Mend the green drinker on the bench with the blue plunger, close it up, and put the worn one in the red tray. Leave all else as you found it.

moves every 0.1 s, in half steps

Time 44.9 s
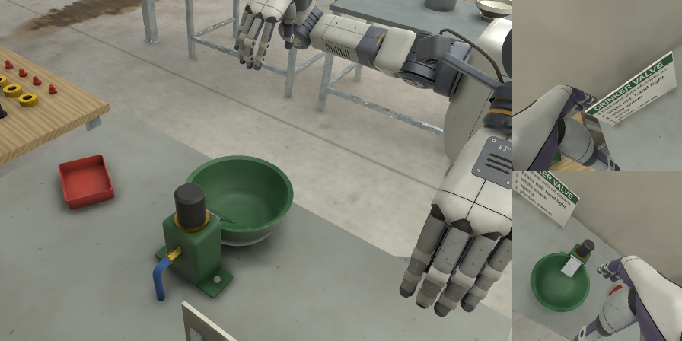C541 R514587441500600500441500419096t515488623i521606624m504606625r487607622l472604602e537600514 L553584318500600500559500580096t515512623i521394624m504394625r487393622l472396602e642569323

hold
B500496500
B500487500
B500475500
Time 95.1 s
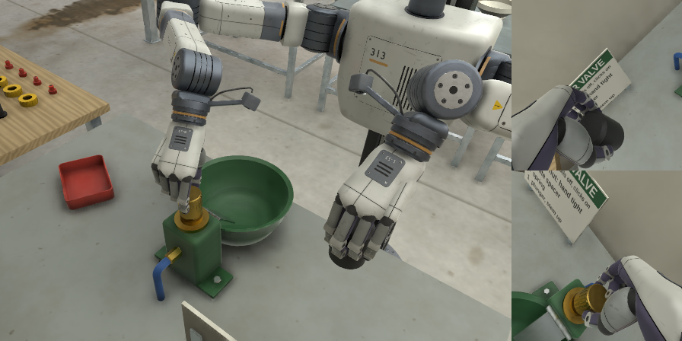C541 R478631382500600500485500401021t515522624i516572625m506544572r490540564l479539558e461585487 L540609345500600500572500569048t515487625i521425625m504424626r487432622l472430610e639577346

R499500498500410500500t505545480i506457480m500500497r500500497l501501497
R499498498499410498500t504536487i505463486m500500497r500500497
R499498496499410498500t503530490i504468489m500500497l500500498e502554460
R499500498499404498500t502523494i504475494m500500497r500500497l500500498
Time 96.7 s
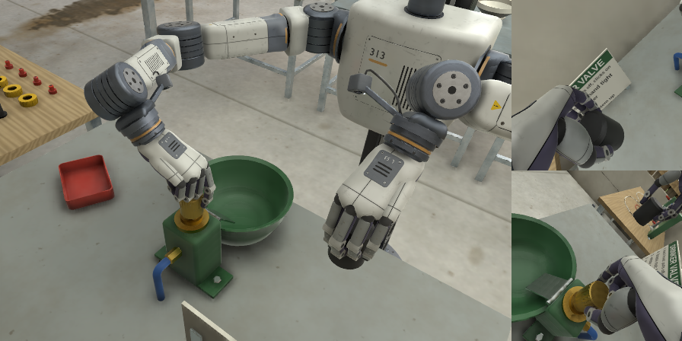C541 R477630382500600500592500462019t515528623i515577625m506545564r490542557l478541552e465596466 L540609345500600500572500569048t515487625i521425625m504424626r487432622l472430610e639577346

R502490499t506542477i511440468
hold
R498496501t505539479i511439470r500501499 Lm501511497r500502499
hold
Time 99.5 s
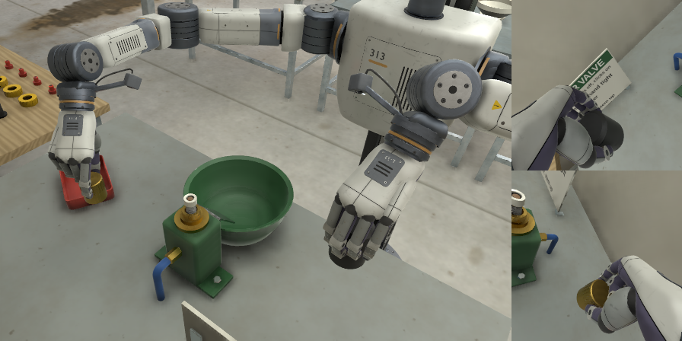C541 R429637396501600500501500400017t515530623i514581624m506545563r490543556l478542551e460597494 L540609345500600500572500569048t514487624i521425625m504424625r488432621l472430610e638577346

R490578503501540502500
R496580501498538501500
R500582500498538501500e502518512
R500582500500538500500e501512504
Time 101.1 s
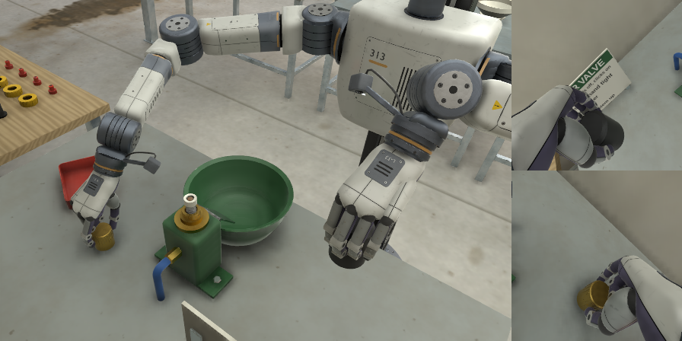C541 R428673396500600500449500414027t514523623i514586624m506544564r490543556l478542552e461606495 L540609345500600500572500569048t516487625i521425625m504424625r488432621l472430610e638577346

Rt501487501i501500501m500498508r500498506l501498505
R501494502t501496501i501493501m500500506r500499503l500499503
R501472502t500501500i500493500m500501504l500500502 Lt500474495r500501500
R500448500t500502500i500495500r500500502l500500502
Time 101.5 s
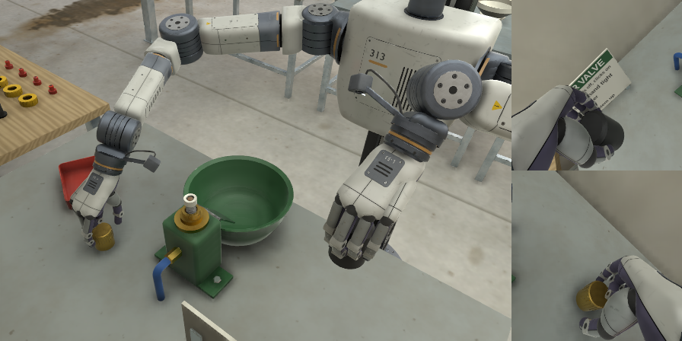C541 R428671397500600500449500414038t515511624i515584625m506543573r490541561l478540556e461605496 L540609345500600500572500569048t516487625i521425625m504424625r488432621l472430610e638577346

R500430500t500501500
R500420500t500506500i500493500m500500501r500499504l501499503e497468505
R500408500500502500500t500510500i500495500e498462507
R502400499i500495500
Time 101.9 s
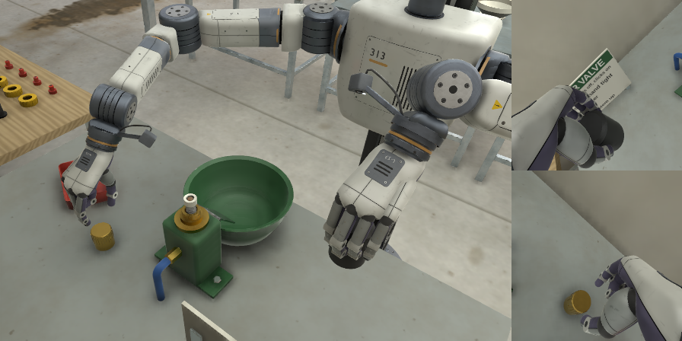C541 R428655397500600500448500414030t515516624i515578625m506544574r490540565l479539559e460599498 L540609345500600500572500569048t515487625i521425625m504424625r487432621l472430610e639577346

R506398498t500503500i500496500r500500501
R511398496t500502500i500496500
R529404491500498500500i500498500
R548414485500496500500t501507499i501494499m500500498r500500499l500500499 Lt500474495r501500500
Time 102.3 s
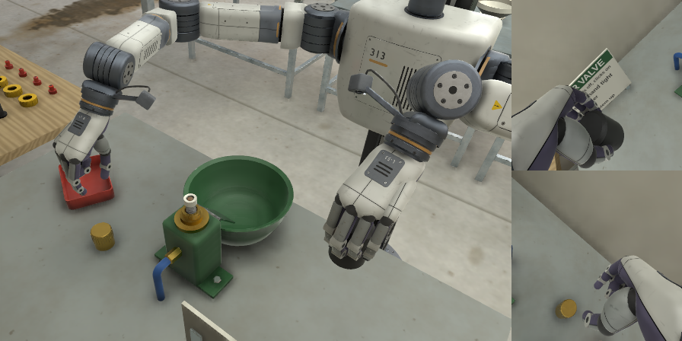C541 R431633396500600499448499414023t515521624i515574625m506543574r490540566l479539559e460593498 L540609345500600500572500569048t515487625i521425625m504424625r487432621l472430610e639577346

R569434480502492499500t500502500i500497500m499500500r500500501l501500500e501472489
R586450474502490499500t501507499i501492499m500500498r500500499l500500499e501472485
R593472470500490500500t500497501i500502501m500500501r500500501l500500501
R599484468500490500500
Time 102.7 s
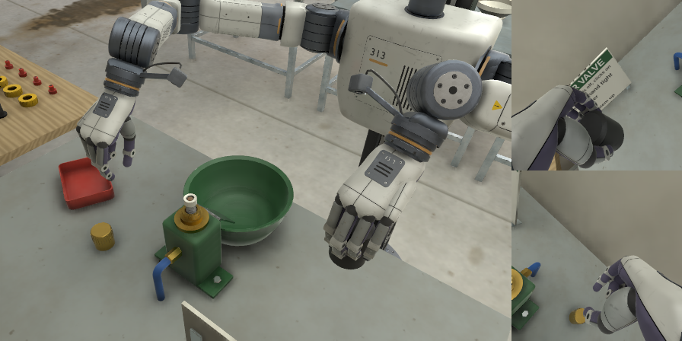C541 R447622391500600500454500411015t516526624i516568625m506543573r490540565l479539559e460588495 L540609345500600500572500569048t515487624i521425625m504424625r488432622l472430610e639577346

R600490470500490500500i499504501
R600490470500488500500
R592492472499488498500e503486465
R584500475501490497500
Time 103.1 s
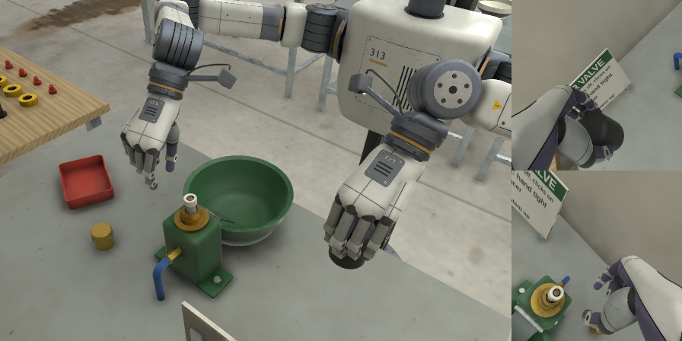C541 R468620385500600500461500408021t515522625i515572626m506543574r490540566l478539560e461586488 L540609345500600500572500569048t515487624i521425625m504424625r488432622l472430610e638577346

R563520480
R540540487500498500500t500503500i500498500
R519546494t500508499i500493499m500500499r500500499l501500499
R506540498t500507500i500493500m500500501r500500499l501500500
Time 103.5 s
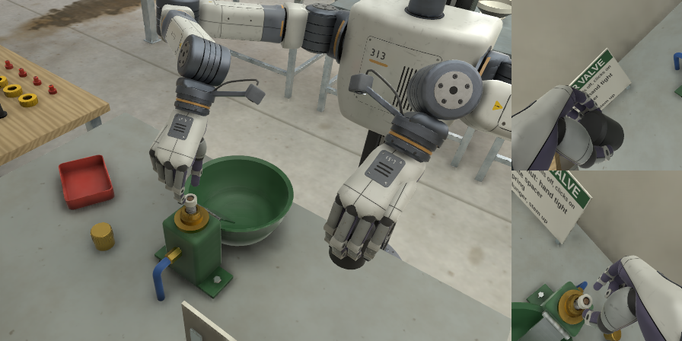C541 R478626382500600500463500407020t515523625i515572626m506543574r490540566l478539560e461588484 L540609345500600500572500569048t515487624i521425625m504424625r488432622l472430610e638577346

R500526500t500505500r500501500
R500512500t500503500i500496500m500500501r500500501
Rt499504500i500494500
hold
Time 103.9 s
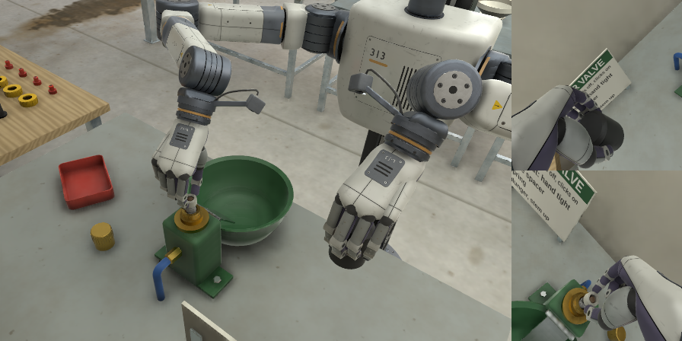C541 R478630382500600500463500407010t515529625i515565626m506543575r490540566l479539560e461589484 L540609345500600500572500569048t515487624i521425625m504424625r488432622l472430610e638577346

Rt500503499i500496499r500500499
R498502501t502509497i502491497m500500497r500500497l500500498
Rt502514495i502487495l500500497
Rt502515496m500500497r500500497
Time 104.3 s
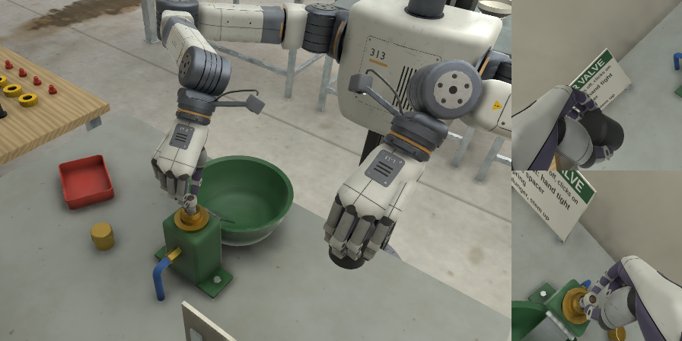C541 R478630382500600500463500407009t515530624i515563625m506543573r490540565l479539559e461589484 L540609345500600500572500569048t515487624i521425625m504424625r488432622l472430610e639577346

R500494500t501515496i502486496m500500497r500500497l501500497
R499470503500502500500m500500497r500500497
R494450506500504500500m500500497r500500497l501501498
R479456519500506500500m500500497r500500497l500500498
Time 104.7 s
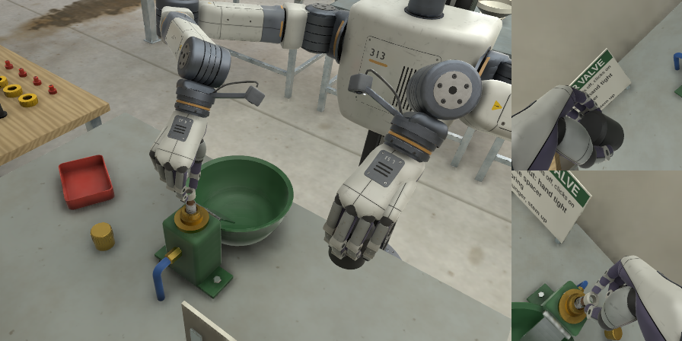C541 R477625383500600500462500408008t515530624i515563626m507544569r490540561l479539555e461587485 L540609345500600500572500569048t515487624i521425625m504424625r488432622l472430610e639577346

R457474535500508500500e498490539
R435500553500506500500i502486495m500500497r500501497l500500498e497500562
R422518565500506500500e498512572
R423536567500506500500m500500497l500501498e501522573
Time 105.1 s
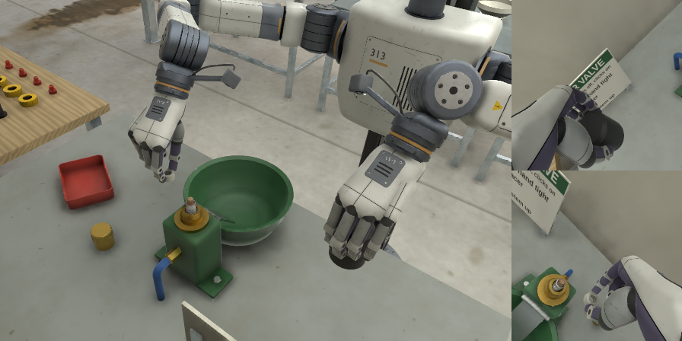C541 R467623391500600500458500409008t515530624i515563625m507544566r491540558l479539553e461587496 L540609345500600500572500569048t515487624i521425625m504424625r488432622l472430610e639577346

R426548562500506500500e503526568
R439568551500506500500m500501498r499501499l500501499e505524555
R452588541500506500500
R470602524500506500500
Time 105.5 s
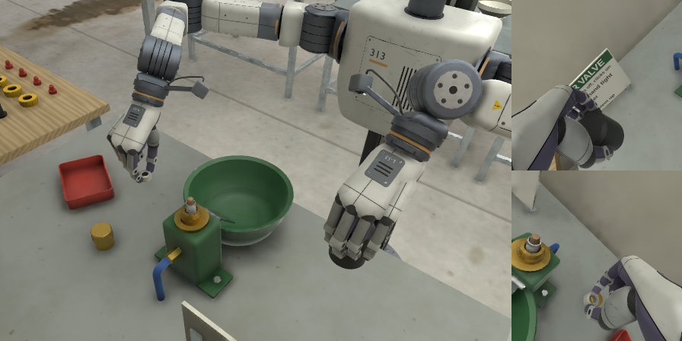C541 R452637403500600500454500411008t515530624i515563625m507544563r490541557l479541552e461593508 L540609345500600500572500569048t515487624i521425625m504424625r488432622l472430610e639577346

R485608511500506500500m500501499r500501499l500501499
R497612503
R500610500500504500500
R502604499500506500500 Lt502474495m502511497r499501500
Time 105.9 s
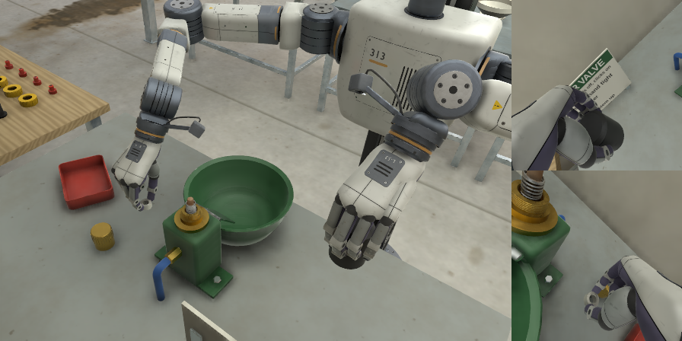C541 R450660405500600500451500413009t515530624i515563625m507545563r490542556l478542551e461600509 L540609345500600500572500569048t515487624i521425625m504424625r488432622l472430610e639577346

R500590500e499524485
R500568500498504501500e500518487
R500546500e500514487
R500528500 Lr500499500
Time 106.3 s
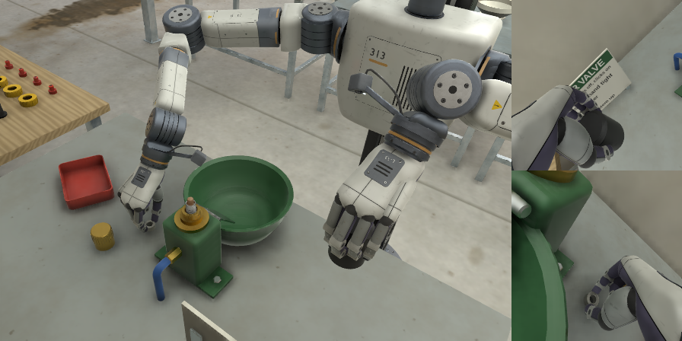C541 R450674405500600500448500414009t515530624i515563625m507545563r490542556l478542551e461604506 L540609345500600500572500569048t515487625i521425625m504424625r487432622l472430610e638577346

R500514500t501510497i501490497r500501500
R500506500t500503499i500497499r500501500 Lm502510498r500502499
R500504500t500499500i500501500r500499500
Rt500497500i500503500r500499500
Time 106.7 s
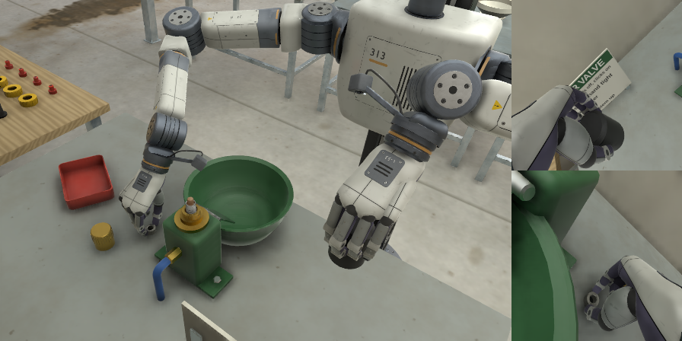C541 R450678405500600499448500415010t515529624i515564625m507545563r490543556l478542551e461605506 L540609345500600500572500569048t515487625i521425625m505424626r487432621l472430610e639577346

Rt500495500i500505500m500500501
Rt500491500i500509500m500501503r500498503l500499501
Rt500494500i500507500m500498507r500499506l500498505
Ri500504500m500498507r500499505l500499504
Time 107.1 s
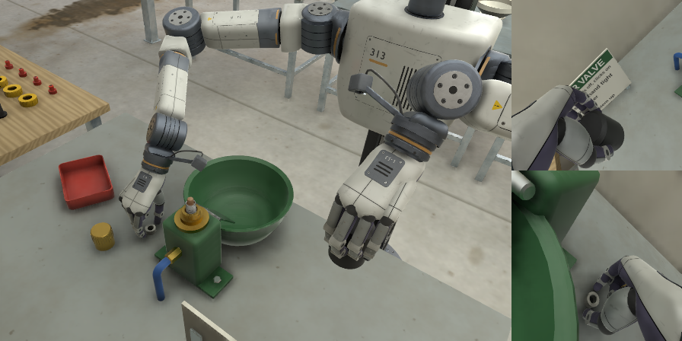C541 R450678405500600499448500415020t515523624i515571625m507546564r490541557l478541551e461605506 L540609345500600500572500569048t515487625i521425625m505424626r487432621l472430610e639577346

R500494500m499500506l501499506
R500472500m499500505r500500502
R500446500r500500502l501499504
R500424500m500500502r500500502l500500502
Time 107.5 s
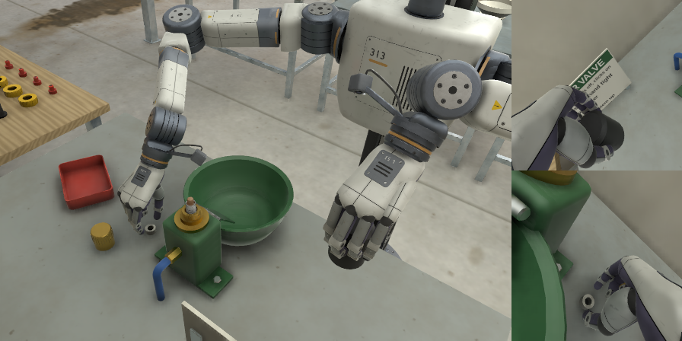C541 R450672405500600499448500415022t515521624i515573625m506544573r490540563l479539558e461604507 L540609345500600500572500569048t515487625i521425625m505424626r487432621l472430610e639577346

R500414500t500501500m500500501r500500503
R502402499t500505499i500495499
R500396500t500501500i500499500e499466504
R500390500t500505499i500495499e498464501
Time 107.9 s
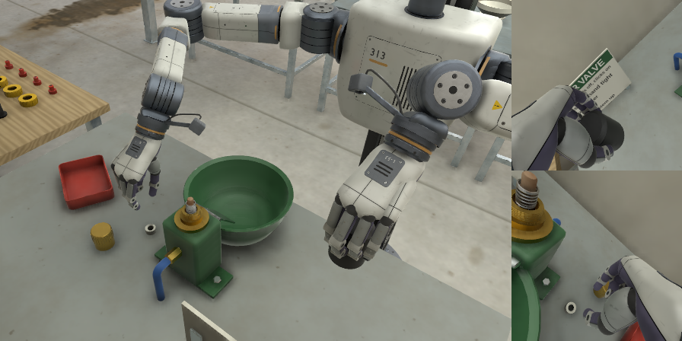C541 R450652405500600499448499415018t515524624i515571625m506544574r490540565l478539559e461598509 L540609345500600500572500569048t515487625i521425625m505424626r487432621l472430610e639576346

R505390496t500499500i500501500m500500501e500466494
R517394486t500504499i500495499m500500499e498470486
R531402473502496499500t501509498i501491498m500500497r500500497l500500497e496470468
R550422459502490499500t501512498i501487498l501500497e495470453
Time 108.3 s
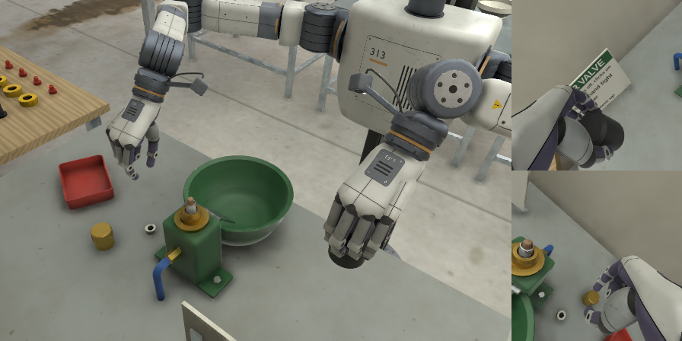C541 R453630402500600500449500414013t515527623i516567624m506544573r490540565l478539559e461591506 L540609345500600500572500569048t515487625i521425625m505424626r487432621l472430610e639576346

R566444445501486502500t500497501i499503501m500500502r500500501l500500501e496472442
R578462435500484500500t500491502i499508502m500500502r500500502l500500502
R581480432500484500500t499490502m500500502
R574496438500486500500m500500501r500500501l500500501
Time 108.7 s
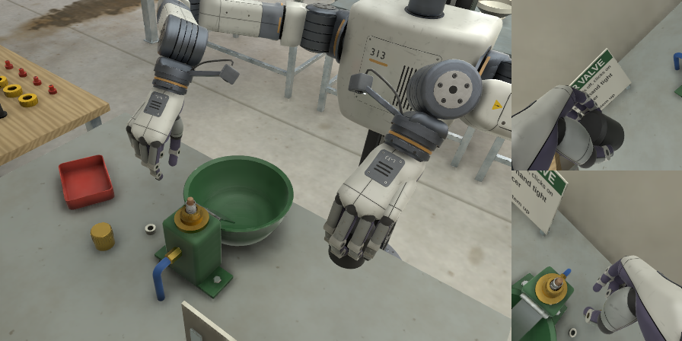C541 R469621390500600500458500409017t515525624i515569625m506544573r490540565l478539559e461586493 L540609345500600500572500569048t515487625i521425625m505424626r487432621l472430610e639577346

R561512449500488500500
R538536467
R518554484t500502500
R507556496t500507499i500495499m500500499r500500499l501500499
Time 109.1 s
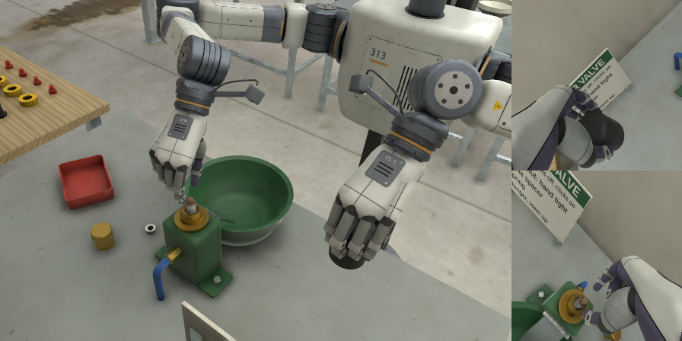C541 R478627382500600500463500407019t515523624i515570625m506543574r490540566l478539560e461588484 L540609345500600500572500569048t515487625i521425625m505424626r487432621l472430610e639577346

R502544499t500506500i500495500m500500501r499500500l501500500e499514503
R498528501t500510500i500489500m500500501e499504504
R498512501t500501500i500499500m500500501
Rt501507498i501493498m500500497r500500498l500500499
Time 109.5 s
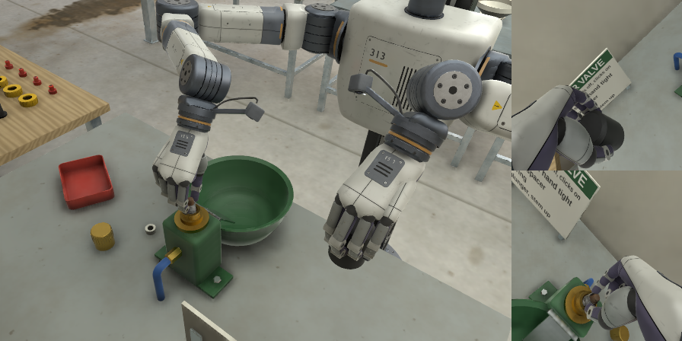C541 R478634382500600500463500407007t515531624i515563625m506543575r490540566l479539559e461590484 L540609345500600500572500569048t515487625i521425625m505424626r487432621l472430610e639577346

R500500500t500501499i500497499m500500499r501500500l500499500 Lt501474495m501511497r501501500
Rt501507498i501491498m500500498r500500499l500500499
Rt501511497i502487497m500500497r500500497l500500497
Rt501513496i502487496l501500497
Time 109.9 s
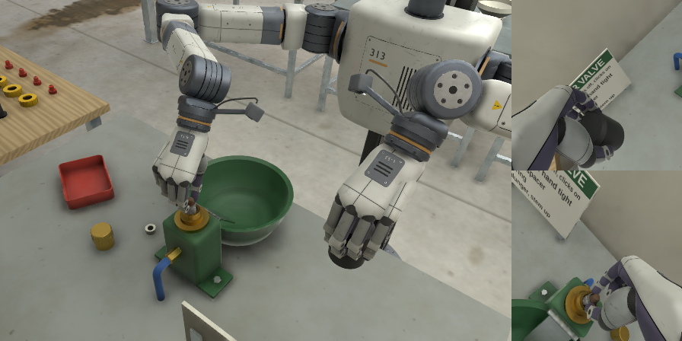C541 R478634382500600500463500407006t515531624i516561625m506543572r490540564l479539558e461590484 L540609345500600500572500569048t515487625i521425625m505424626r488432621l472430610e639577346

Rm500500497l501501497
R501494502m500500497r500500497l501501498
R500472500500502500500m500500497l501501498
R500448500m500500497r500500497l500500498
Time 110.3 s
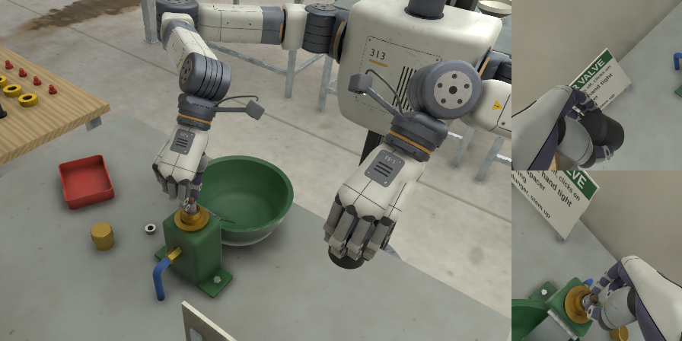C541 R478632382500600500463500407005t515532623i516561625m506544568r490540560l479540555e461590484 L540609345500600500572500569048t515487625i521425625m505424626r488432621l472430610e638577346

R500434500500504500500
R494436506500504500500m500500497r500501497l500500498
R476450518500504500500
R457470535500504500500
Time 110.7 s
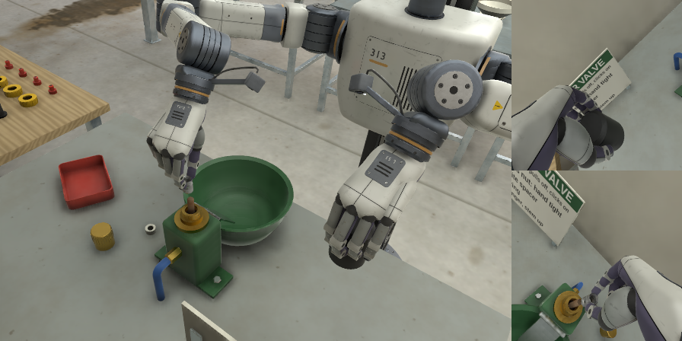C541 R476619384500600500460500408005t515532623i516561625m507544565r490541558l479540552e461585485 L540609345500600500572500569048t515487625i521425625m505424626r488432621l472430610e639577346

R434494551500504500500m500501498r500501499l500501499e496500560
R421512561502504499500
R415520568500504500500
R415526568500504500500r499501499l500501499
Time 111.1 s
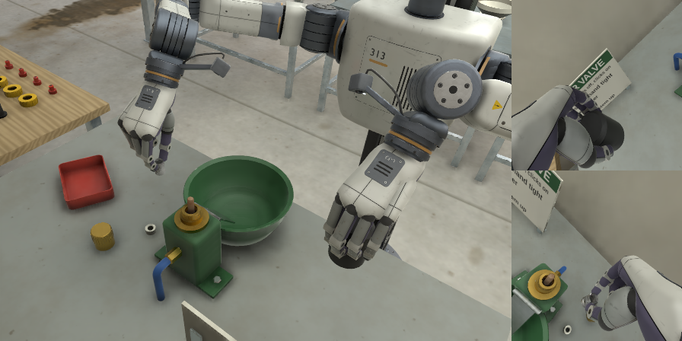C541 R463619394500600500458500409006t515532623i516561625m507545563r490541557l478541552e461587499 L540609345500600500572500569048t515487625i521425625m505424626r488432621l472430610e639577346

R420536564500504500500
R424550558500506500500
R434568551500506500500
R446584541500506500500e509518539
